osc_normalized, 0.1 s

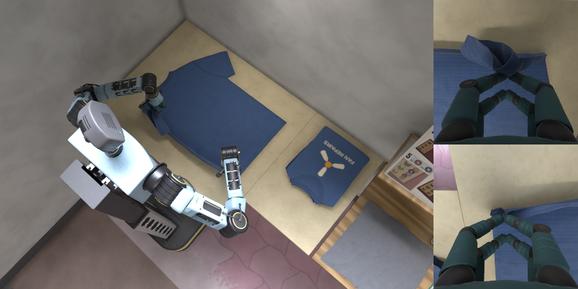R 336 -265 84, -5 0 -100, 0 100 0, 0, tips 18 -10 129, 19 5 128, -19 6 128, -19 -5 128. L 344 220 134, -12 0 -99, 1 100 0, 0, tips 19 10 128, 19 -5 127, -19 -4 126, -19 5 127. Base. Camera 57 -611 1700, 20 28 -94, 64 -76 -9

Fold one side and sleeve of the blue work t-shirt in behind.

[0.018, 0.000, 0.006, 0.002, 0.041, 0.000, 1.00, 0.000, 0.000, 0.000, 0.000, 0.000, 0.000, 0.000, 0.000, 0.000, 0.000, 0.000, 0.000, 0.033, 0.002, 0.018, 0.000, 0.015, -0.003, 1.00, 0.000, 0.000, 0.000, 0.000, 0.000, 0.000, 0.000, 0.000, 0.000, 0.000, 0.000, 0.000, 0.000, 0.000, 0.000]
